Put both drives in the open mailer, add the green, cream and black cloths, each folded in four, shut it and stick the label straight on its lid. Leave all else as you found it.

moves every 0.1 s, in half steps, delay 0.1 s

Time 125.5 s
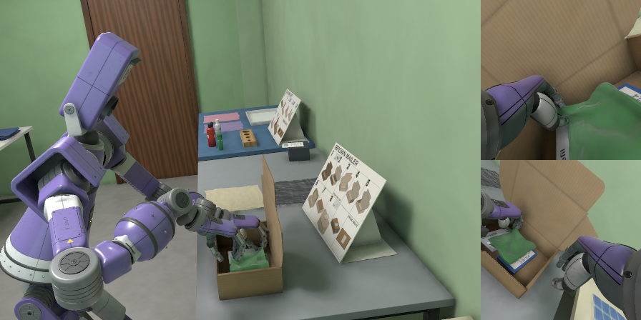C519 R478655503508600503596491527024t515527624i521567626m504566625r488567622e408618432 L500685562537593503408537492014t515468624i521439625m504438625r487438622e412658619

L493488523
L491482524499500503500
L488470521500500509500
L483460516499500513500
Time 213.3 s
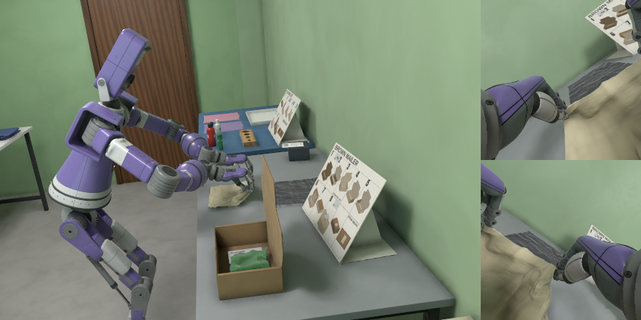C519 R497679670551586504585449507000t516540625i523551626m508549626r487547622e422635598 L498682718551586504414551493000t518459625i523448626m508453626r488453622e405634771

R513504501500500496500 L516510502500500496500
hold
L503502501
hold
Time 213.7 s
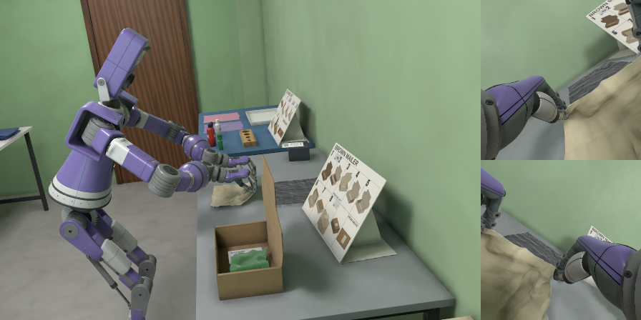C519 R498680670553585504584447507000t516540625i523551626m508549626r487547622e423634599 L500683718553585504415553493000t518459625i523448626m508453625r488453622e406635769

hold
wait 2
R502502499501500502500 L503502501501500502500
R504506498500500504500 L503506501500500504500
R507510497501500506500 L505508502501500506500
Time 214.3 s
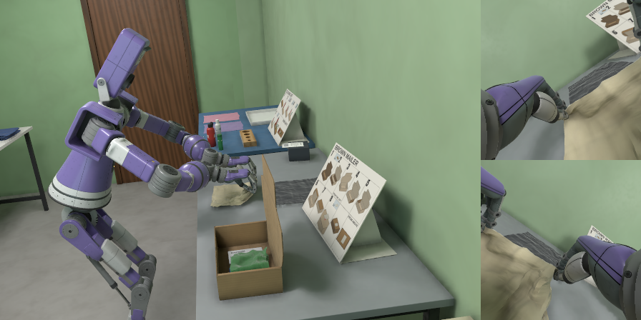C519 R499680670552586504585448507000t516540625i523551626m508549626r487547622e423634599 L500684718552586504415552493000t518459625i523448626m508453625r488453622e406635769

R507514497500500509500 L505510502499500507500
R509516496498500510500 L508510503498500510500
R510518493499500512500 L508512503499500512500
R508518494499500512500 L508512503499500513500
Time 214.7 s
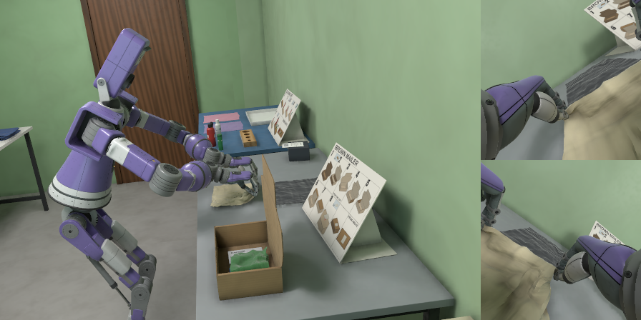C519 R500683670547588504588453508000t516540625i523551626m508549626r487547622e423634600 L501685718547588503412547493000t518459625i523448626m507453625r488453622e407634769

R508518494499500513500 L508512503499500513500
R509516496499500513500 L506512504499500513500
R508514494499500512500 L506510504501500513500
R506512495499500512500 L504510505501498513500
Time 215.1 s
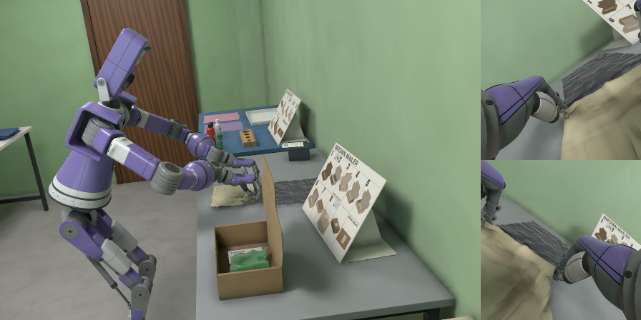C519 R501687669538592503592462508000t516540625i523551626m508549626r487547622e425633601 L502688718538592502408539493000t518459625i523447626m507453625r488453622e409633767

R506512495499500512500 L504510505499498513500
R506512495499500512500 L503510507499500512500
R504510494498500510500 L503506507500500509500
R502506495499500507500 L502506505501500508500
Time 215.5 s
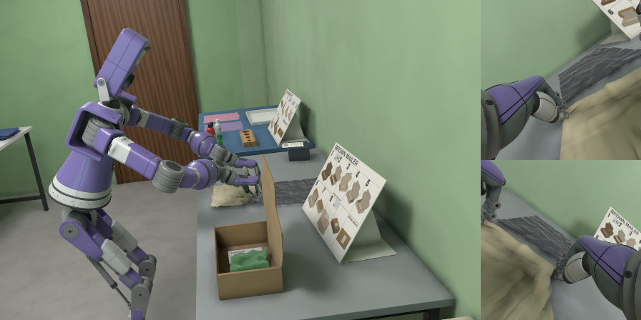C519 R502690669530595503595470508000t516540625i523552626m508549626r487547622e426631602 L503690718530595501405530492000t518459625i524447626m507453625r488453622e412631766

R502504495498502505500
L501502506502498504500
hold
R500502496500500500500
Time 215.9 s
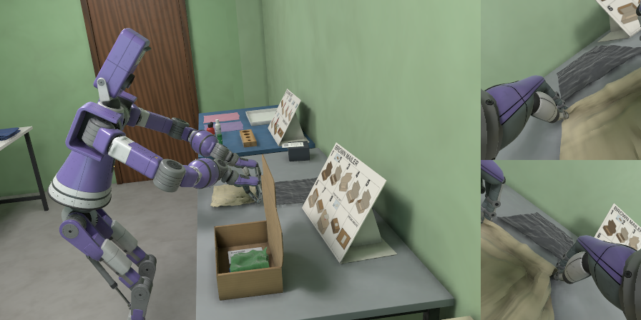C519 R502690669528596502596472508000t516540625i523552626m508549626r487547622e427631603 L503690718527596502404528492000t518459625i524447626m507453625r488453622e412630765

hold
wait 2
R500498496t502532484i496481491m497489494r500501500 Lt501469484i496519491m498508495r500499500
Rt501518492i498493497m496499497r499508501 Lt499483492i497507496m497499498r499492501
R502498495t499494498i499510499m497514499r499515501 L501500506t497507498i499492499m497485500r500485501
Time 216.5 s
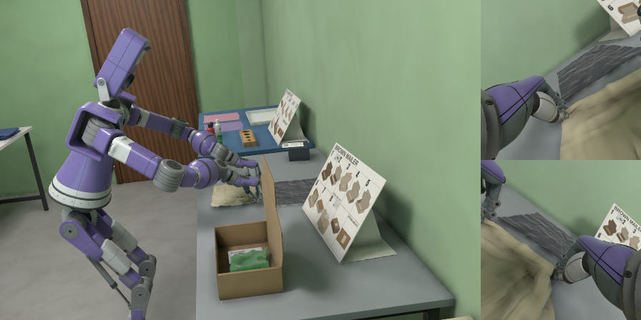C519 R502690669528596503596472508000t516540625i523552626m507549626r487547622e426631603 L503690718527596502404527492000t518459625i523447626m508453625r488453622e412630765

R502498495t499480500i499515499m499522500r499522500 L501498506t497521500i500484500m498478501r499476500
R500496496t499477500i499518499m500519500r500515499 Lt496524500i499484500m498479501r500480500
R498496501i499515500m500513500r501508499 L499496498t498518501i499486500m499486500r500489499
Rt500494500i499507500r501506500 Lt500506500i499494499r501496500
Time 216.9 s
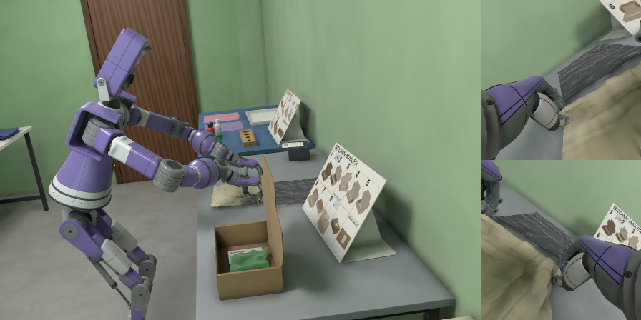C519 R503690668528596502596472508025t515527624i522565625m504568626r486567622e426631602 L503690719527596502404527492025t515474625i522433626m505434626r487431622e412630765

R501498502m500502500 L500498500
Rr500504500 L500498500t500499500
R500498500t500501500 Lt500499500
R498498501 L500498500
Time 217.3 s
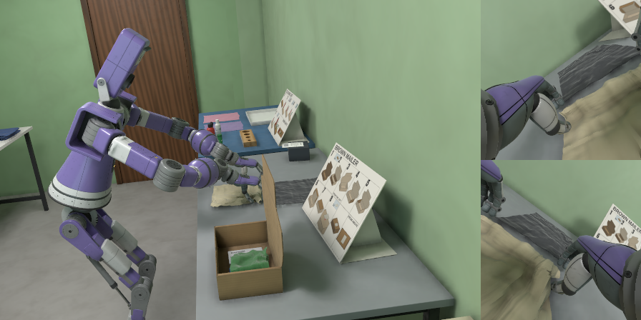C519 R503689668528596502596472508037t515521624i521573625m504572625r487573622e427631602 L503690719527596502404527492037t515480624i521427625m504428625r488427622e412630766

hold
hold
hold
R500492500 L500492500
R500482500e508484494 L500482500
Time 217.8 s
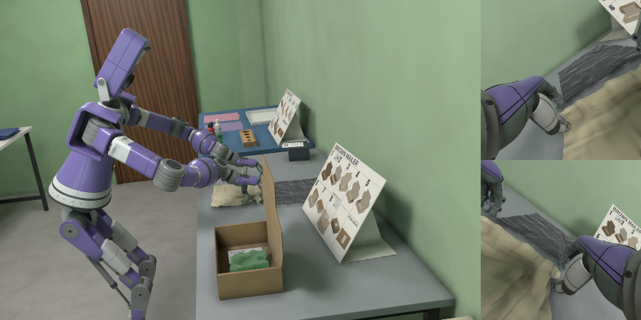C519 R502689668528596502596472508037t515521624i521573625m504572625r487573622e427631602 L503689719527596502404527492037t515479624i521427625m504428625r488427622e412630766

R499470498 L500470500e505480511
R499462498 L497462499
R497454499499500503500 L497452499
R496452502500500504500 L493452499500500504500
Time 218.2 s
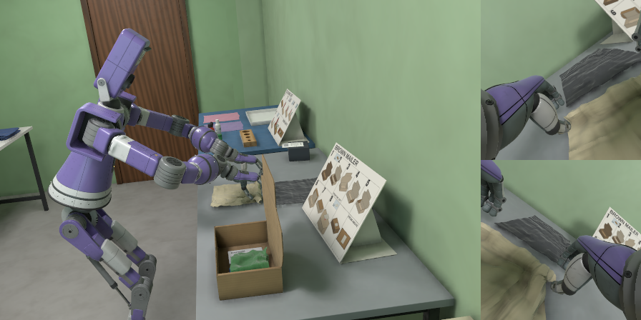C519 R502683668528596502596472508036t515521624i521573625m504572625r487573622e428626600 L503683719527596502404528492037t515479624i521427625m504428625r488427622e413626768

R488452503501500506500 L486452498499500507500
R482456504499500507500 L474456496499500507500
R476460506499500507500 L467460495499500507500
R475466507499500507500 L465468496
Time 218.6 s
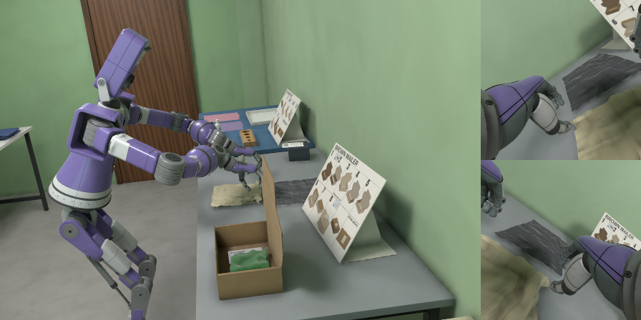C519 R500674668524597502597476508036t515521624i521573625m504572625r487573622e429623599 L500674718524597502403524492037t515479624i521427625m504428625r488427622e413622771

R478478505 L472478497500500504500e496482515
R484484503 L479484496
R492492501
L495500498
